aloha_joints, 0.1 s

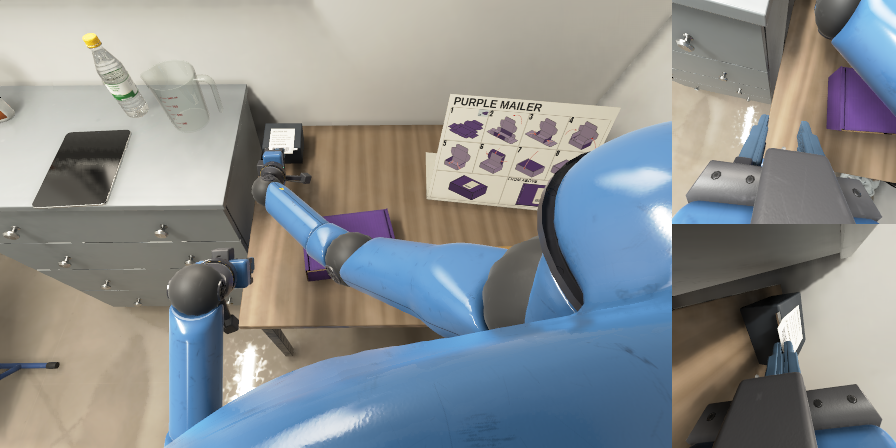R joints -16 32 46 -67 -40 -10, 770 -158 866, 83 -38 -41, 38 -16 91, 3. L joints -28 -8 133 -3 -93 5, 429 47 950, 49 -19 -85, -37 -93 0, 43. Torso joints 689. Base. Camera 91 -28 1599, 46 -21 -86, -42 -91 0
[-0.483, -0.138, 2.315, -0.057, -1.619, 0.081, 0.45, -0.274, 0.554, 0.796, -1.173, -0.691, -0.172, 0.03, 0.689, 0.000, 0.000, 0.000]

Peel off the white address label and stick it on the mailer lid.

[-0.481, -0.135, 2.312, -0.056, -1.619, 0.079, 0.45, -0.274, 0.560, 0.783, -1.182, -0.689, -0.162, 0.00, 0.689, 0.000, 0.000, 0.000]
